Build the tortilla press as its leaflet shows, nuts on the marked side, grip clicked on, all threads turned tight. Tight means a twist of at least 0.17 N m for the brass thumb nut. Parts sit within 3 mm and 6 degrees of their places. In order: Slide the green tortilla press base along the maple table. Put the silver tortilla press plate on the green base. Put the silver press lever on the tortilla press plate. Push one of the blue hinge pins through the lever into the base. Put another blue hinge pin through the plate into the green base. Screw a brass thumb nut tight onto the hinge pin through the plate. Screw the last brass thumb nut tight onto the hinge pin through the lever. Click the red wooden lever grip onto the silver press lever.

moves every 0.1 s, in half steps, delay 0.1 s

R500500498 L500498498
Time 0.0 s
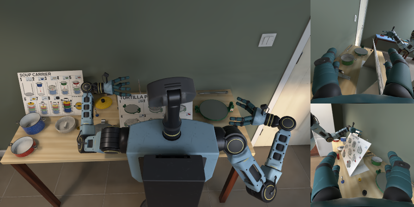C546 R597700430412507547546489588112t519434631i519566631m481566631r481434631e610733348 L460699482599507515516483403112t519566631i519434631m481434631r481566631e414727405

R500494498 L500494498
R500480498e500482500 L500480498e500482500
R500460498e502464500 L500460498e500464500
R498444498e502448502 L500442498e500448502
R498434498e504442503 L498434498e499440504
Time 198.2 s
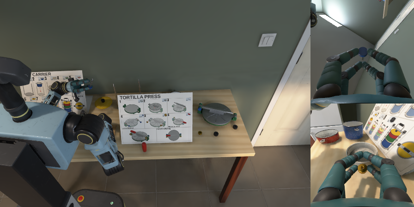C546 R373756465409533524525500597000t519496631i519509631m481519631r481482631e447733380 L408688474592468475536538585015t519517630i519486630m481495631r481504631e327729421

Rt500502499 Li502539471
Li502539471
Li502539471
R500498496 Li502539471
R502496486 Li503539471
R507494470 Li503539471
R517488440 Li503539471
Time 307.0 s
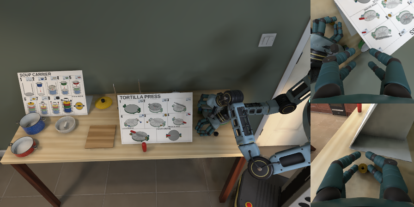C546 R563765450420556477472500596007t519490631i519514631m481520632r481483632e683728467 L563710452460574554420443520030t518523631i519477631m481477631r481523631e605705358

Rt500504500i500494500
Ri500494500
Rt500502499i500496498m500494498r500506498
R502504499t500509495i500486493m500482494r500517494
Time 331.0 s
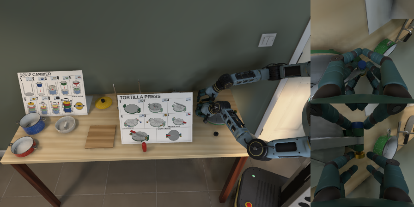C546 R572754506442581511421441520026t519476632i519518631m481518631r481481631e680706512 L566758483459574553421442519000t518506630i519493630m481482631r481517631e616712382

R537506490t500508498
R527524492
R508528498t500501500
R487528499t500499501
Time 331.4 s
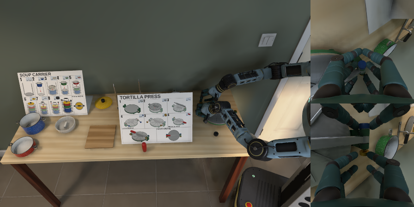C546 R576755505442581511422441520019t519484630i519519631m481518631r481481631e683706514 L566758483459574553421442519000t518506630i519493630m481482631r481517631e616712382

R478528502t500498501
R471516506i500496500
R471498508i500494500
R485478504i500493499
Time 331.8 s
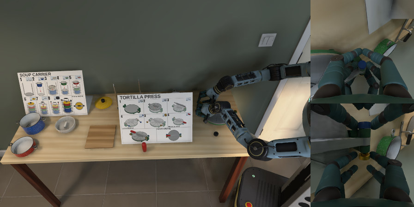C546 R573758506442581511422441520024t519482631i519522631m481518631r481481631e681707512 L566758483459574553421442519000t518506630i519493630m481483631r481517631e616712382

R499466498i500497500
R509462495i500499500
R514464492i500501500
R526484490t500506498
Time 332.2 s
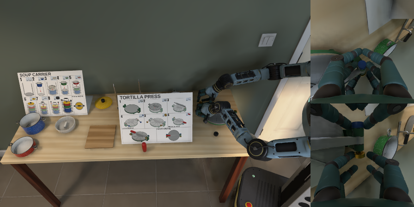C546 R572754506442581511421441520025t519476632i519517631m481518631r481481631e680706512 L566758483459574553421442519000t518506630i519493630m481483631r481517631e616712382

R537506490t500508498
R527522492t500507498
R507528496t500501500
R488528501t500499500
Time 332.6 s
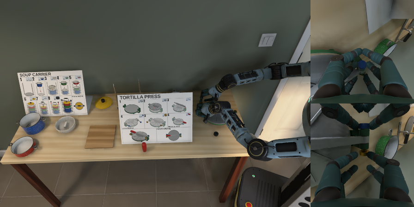C546 R576755505442581511422441520019t519484630i519519631m481518631r481481631e683706514 L566758483459574553421442519000t518506630i519493630m481483631r481517631e616712382

R480528502t500498501
R473516506
R471498508i500494499
R483478505i500493499
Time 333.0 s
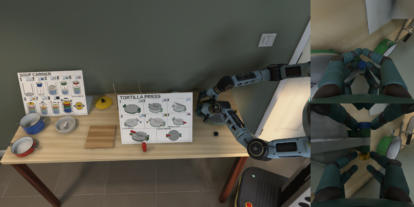C546 R573758506442581511422441520024t519482631i519522632m481518631r481481631e681707512 L566758483459574553421442519000t518506630i519493630m481483631r481517631e616712382

R499466498i500497499
R511462495
R517464493i500501500
R526484490t500506498
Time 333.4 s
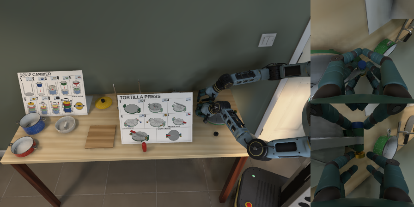C546 R572754506442581511421441520025t519476633i519517631m481518631r481481631e680706512 L566758483459574553421442519000t518506630i519493630m481482631r481517631e616712382

R537506490t500507497
R527524492t500506498e519504507
R507528496t500501500
R488526501t500499501
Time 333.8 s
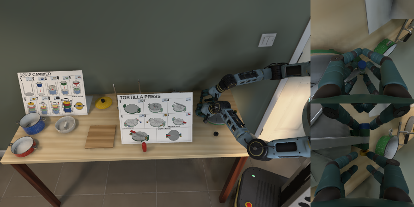C546 R576755505442581511422441520020t519483630i519519631m481518631r481481631e684707514 L566758483459574553421442519000t518506630i519493630m481482631r481517631e616712382

R478528502t500498501
R471516506
R471498508i500494499
R485478504i500493499
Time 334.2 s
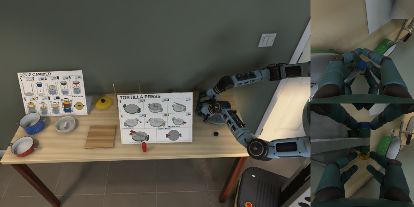C546 R573758506442581511422441520024t519482631i519522631m481518631r481481631e681707512 L566758483459574553421442519000t518506630i519493630m481483631r481517631e616712382

R499466498i500497500
R511462495i500500501
R512462492t500504499i500501500
Rt500506498i500501500
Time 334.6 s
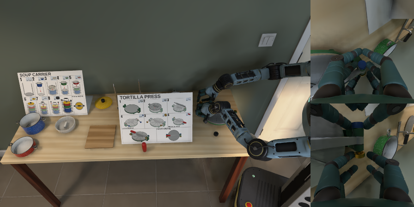C546 R572754506442581511421441520026t519476632i519518631m481518631r481481631e680705512 L566758483459574553421442519000t518506630i519493630m481482631r481517631e616712382

R505482496t500508498
Rt500508498
hold
Rt500504499
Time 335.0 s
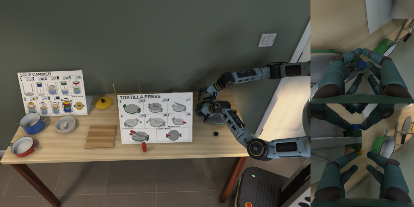C546 R573751505442581511422441520021t519482631i519518631m481518631r481481631e681705513 L566758483459574553421442519000t518506630i519493630m481482631r481517631e616712382

hold
hold
R517512493t500503499
R533524491
R527530492
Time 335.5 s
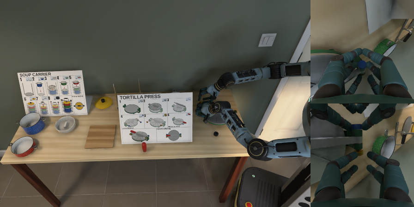C546 R574752505442581511422441520018t519484630i519518631m481518631r481481631e681705513 L566758483459574553421442519000t518506630i519493630m481482631r481517631e616712382

R508528498t500498501
R488526501t500497501
R478528502t500497501
R471518506
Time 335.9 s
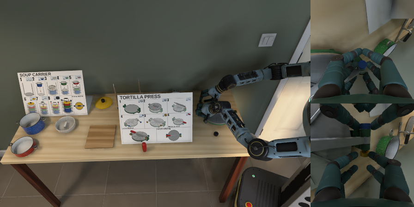C546 R575756505442580511422441520024t519483631i519522632m481518631r481481631e683707513 L566758483459574553421442519000t518506630i519493630m481483631r481517631e616712382

R471500506i500494499
R482478503500500500500i500493499
R499466498i500497499
R512462497i500499500
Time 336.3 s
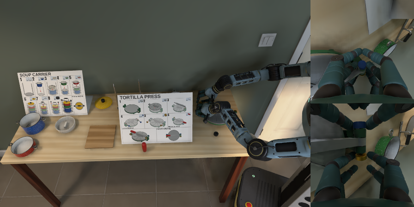C546 R571757506442581511421441520023t519479632i519518631m481518631r481481631e679706511 L566758483459574553421442519000t518506630i519493630m481483631r481517631e616712382

R517464495i500501500
R526484490t500506498
R536506488t500507498
R526524490
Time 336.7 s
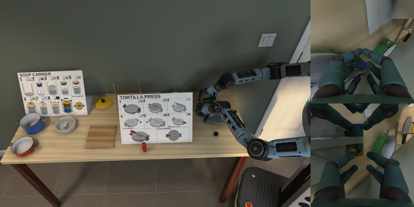C546 R574753505442581511422441520022t519480631i519518631m481518631r481481631e681705513 L566758483459574553421442519000t518506630i519493630m481483631r481517631e616712382

R508528498t500501500
R488528501t500499500
R478528504
R473516506i500497500
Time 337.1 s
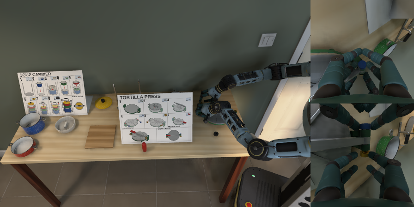C546 R575756505441580511422441520024t519482631i519522631m481518631r481481631e683707513 L566758483459574553421442519000t518506630i519493630m481483631r481517631e616712382

R471498506i500494499
R482478503i500493499
R499468498i500497499
R510462497t500501500
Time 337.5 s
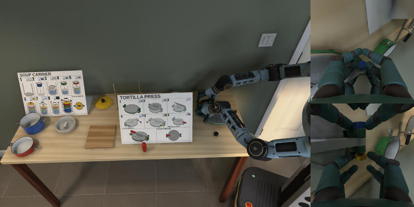C546 R571757506442581511422441520023t519479631i519518631m481518631r481481631e679707511 L566758483459574553421442519000t518506630i519493630m481482631r481517631e616712382

R515464496i500501500e509488516
R526482490t500506499
R537506490t500507498
R526524490t500506499
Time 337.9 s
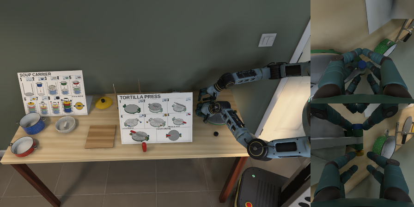C546 R574752505442581511422441520022t519480631i519518631m481518631r481481631e681705513 L566758483459574553421442519000t518506630i519493630m481482631r481517631e616712382

R508528498t500501500
R488528501t500499500
R478528504
R471516506t500499500
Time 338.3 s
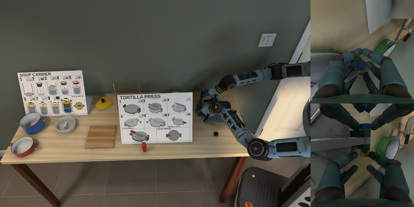C546 R575756505441580511422441520024t519482631i519522631m481518631r481481631e683707513 L566758483459574553421442519000t518506630i519493630m481483631r481517631e616712382

R471498506i500494499
R484478502i500493499
R499466498i500497500
R512462497t500501500i500499500
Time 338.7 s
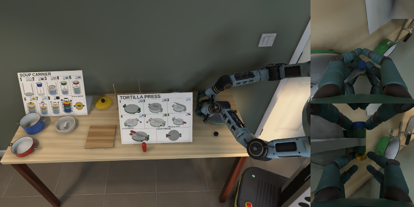C546 R571757506442581511421441520023t519479631i519518631m481518631r481481631e679706511 L566758483459574553421442519000t518506630i519493630m481482631r481517631e616712382

R515464496i500501500
R526484490t500506499i500501500
R537506490t500507498
R526524490
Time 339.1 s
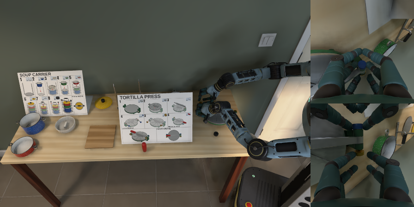C546 R574753505442581511422441520022t519480631i519518631m481518631r481481631e681705513 L566758483459574553421442519000t518506630i519493630m481482631r481517631e616712382

R508528498t500501500
R488528501t500499500
R478528504
R473516506t500499500
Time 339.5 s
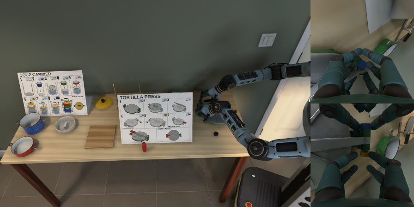C546 R575756505441580511422441520024t519482631i519522631m481518631r481481631e683707513 L566758483459574553421442519000t518506630i519493630m481483631r481517631e616712382

R471498506i500494499
R482478503i500493499
R499466498i500497499
R511462495t500501500
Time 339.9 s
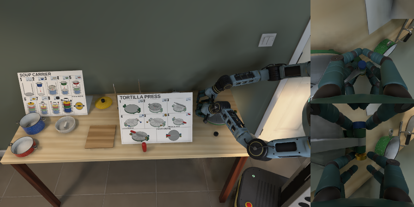C546 R571757506442581511422441520023t519479631i519518631m481518631r481481631e679706511 L566758483459574553421442519000t518506630i519493630m481482631r481517631e616712382

R517464495t500504499i500501500
R526484490t500506499e519496517
R537506490t500507498
R527524492t500505499
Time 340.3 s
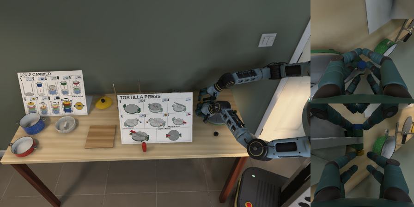C546 R574753505442581511422441520021t519481631i519518631m481518631r481481631e681706513 L566758483459574553421442519000t518506630i519493630m481482631r481517631e616712382

R508528498t500501500
R488528501t500499500
R478528502
R471516506i500497500
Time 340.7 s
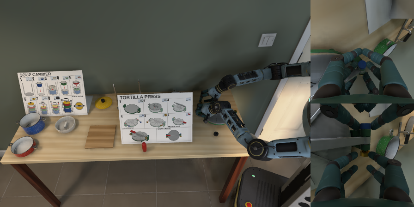C546 R575756505441580511422441520024t519483631i519522631m481518631r481481631e683706514 L566758483459574553421442519000t518506630i519493630m481483631r481517631e616712382

R471498506i500494499
R484478502i500493499
R499466498i500497499
R509462495t500501500i500499500
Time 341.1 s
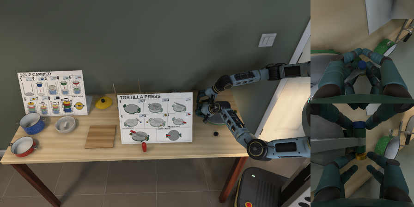C546 R571757506442581511422441520023t519479631i519518631m481518631r481481631e679706511 L566758483459574553421442519000t518506630i519493630m481482631r481517631e616712382

R513462494i500501500
R509470495t500506499
Rt500508498
hold
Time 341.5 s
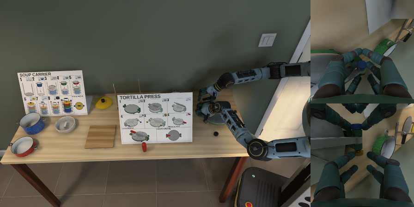C546 R573752505442581511422441520023t519479632i519518631m481518631r481481631e681705513 L566758483459574553421442519000t518506630i519493630m481482631r481517631e616712382

Rt500505499
hold
hold
R519512493
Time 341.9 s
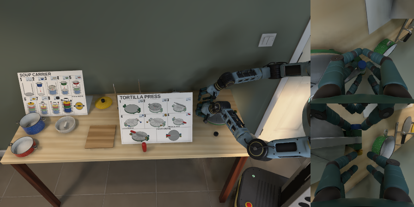C546 R573751505442581511422441520021t519482631i519518631m481518631r481481631e681705513 L566758483459574553421442519000t518506630i519493630m481482631r481517631e616712382

R532524489
R526530490
R508528498t500498500
R488526501t500497500
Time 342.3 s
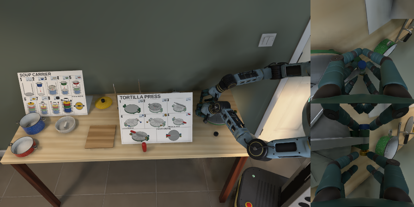C546 R577755504442581511422441520018t519485630i519519631m481518631r481481631e684706514 L566758483459574553421442519000t518506630i519493630m481482631r481517631e616712382

R478528504t500497501
R471516506i500497500
R471498506
R482478503t500499500i500493499
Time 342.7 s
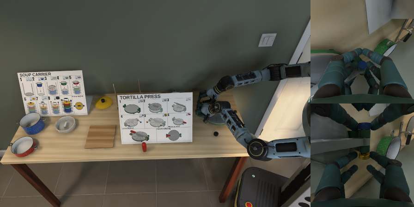C546 R573758505442581511422441520024t519482631i519522631m481518631r481481631e681707512 L566758483459574553421442519000t518506630i519493630m481483631r481517631e616712382

R499466498i500497500
R509462495i500499500
R517466495t500504499i500501500
R528484490t500507498
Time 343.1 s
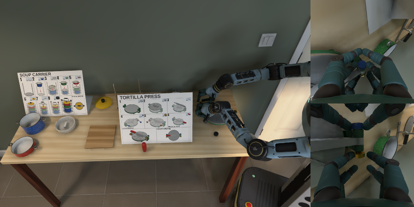C546 R572754505442581511422441520026t519476632i519518631m481518631r481481631e680706512 L566758483459574553421442519000t518506630i519493630m481482631r481517631e616712382

R538508489t500508498
R527524492
R506528498t500501500
R486528502t500498500
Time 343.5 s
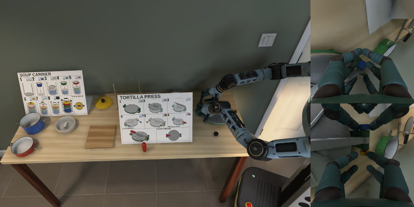C546 R577755504442581511422441520019t519483630i519519631m481518631r481481631e684707514 L566758483459574553421442519000t518506630i519493630m481482631r481517631e616712382

R478528504
R473516506i500497500e469492486
R471498506
R484478502i500493499
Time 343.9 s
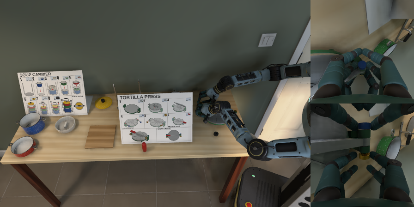C546 R573758505442581511422441520025t519481630i519522632m481518631r481481631e681707512 L566758483459574553421442519000t518506630i519493630m481483631r481517631e616712382

R499466498i500497499
R511462495t500502500i500499500
R515464494
R528484490t500507499i500501500
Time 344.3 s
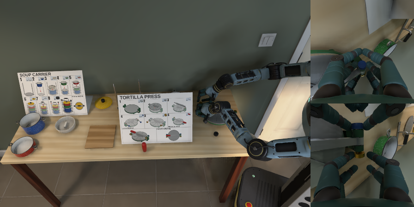C546 R572754505442581511422441520026t518476632i519518631m481518631r481481631e680705512 L566758483459574553421442519000t518506630i519493630m481483631r481517631e616712382

R537508490t500508499
R527524492t500506499
R506528498t500501500
R488528501t500498500
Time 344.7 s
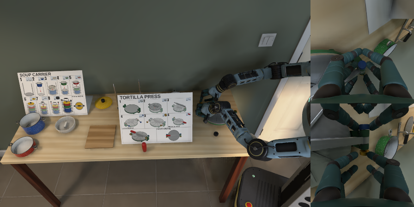C546 R576755504442581511422441520019t519484631i519519631m481518631r481481631e683706514 L566758483459574553421442519000t518506630i519493630m481483631r481517631e616712382

R478528504
R471516506i500497500
R471498506i500494500
R484480502
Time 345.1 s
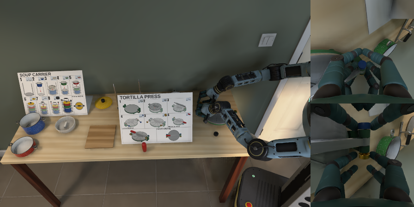C546 R573758505442581511422441520024t519482631i519522631m481518631r481481631e681707512 L566758483459574553421442519000t518506630i519493630m481483631r481517631e616712382

R499466498
R511462495i500500499
R517464495i500501500
R527484492t500506499
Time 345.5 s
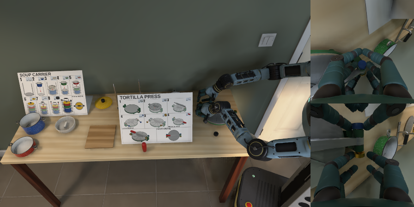C546 R572754505442581511422441520025t518476632i519518631m481518631r481481631e680706512 L566758483459574553421442519000t518506630i519493630m481483631r481517631e616712382

R537508490t500507498
R526524490t500505499
R507528496t500501500
R488528501t500499500
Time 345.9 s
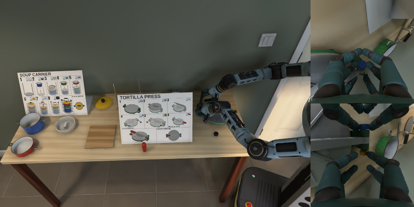C546 R577755504442581511422441520020t518483630i519519631m481518631r481481631e684706514 L566758483459574553421442519000t518506630i519493630m481483631r481517631e616712382

R478528504
R471516508t500499500i500496499
R471498506i500494499
R482478503i500493498
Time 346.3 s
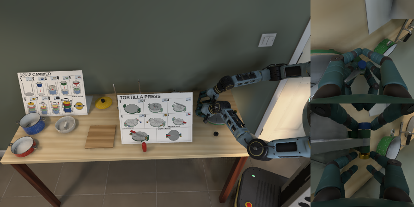C546 R573758505442581511422441520024t518482631i519522632m481518631r481481631e681707512 L566758483459574553421442519000t518506630i519493630m481483631r481517631e616712382

R499466498i500497499
R510462497t500501500i500499500
R515464496i500501500
R526484490t500506498e519494517
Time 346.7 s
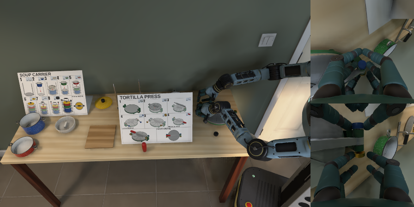C546 R572754506442581511422441520025t518476632i519518631m481518631r481481631e680706512 L566758483459574553421442519000t518506630i519493630m481483631r481517631e616712382

R536508488t500507498
R526524490t500506498
R508528498t500501500
R490528501t500499500
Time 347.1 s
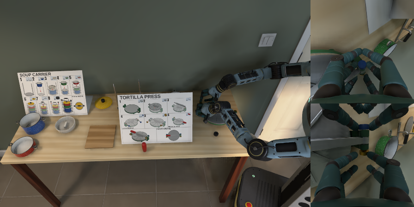C546 R576755504442581511422441520019t518483630i519519631m481518631r481481631e683706514 L566758483459574553421442519000t518506630i519493630m481483631r481517631e616712382

R480528504t500498501
R473516506i500497500
R471498506i500494500
R482480503i500493500
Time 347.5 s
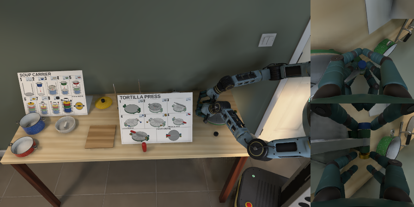C546 R573758505442581511422441520025t518482631i519522631m481518631r481481631e681706512 L566758483459574553421442519000t518506630i519493630m481483631r481517631e616712382

R498466501i500496500
R511462495i500499500
R513462494t500504499i500501500
R509470495t500507498
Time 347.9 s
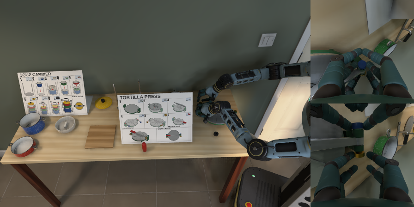C546 R572754506442581511422441520025t518476632i519517631m481518631r481481631e680705512 L566758483459574553421442519000t518506630i519493630m481483631r481517631e616712382

Rt500508498
Rt500507498
Rt500504499
hold
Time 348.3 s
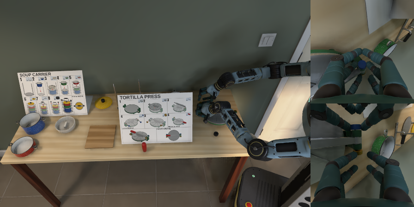C546 R573751505442581511422441520021t518481631i519518631m481518631r481481631e680705514 L566758483459574553421442519000t518506630i519493630m481483631r481517631e616712382

hold
R519512493
R532524489
R526532490
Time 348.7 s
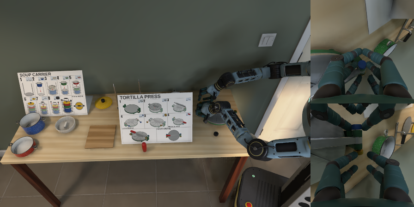C546 R574752505442581511422441520019t518484630i519518631m481518631r481481631e681705514 L566758483459574553421442519000t518506630i519493630m481483631r481517631e616712382

R508528498t500498501
R488528501t500497501
R478528504
R471518506
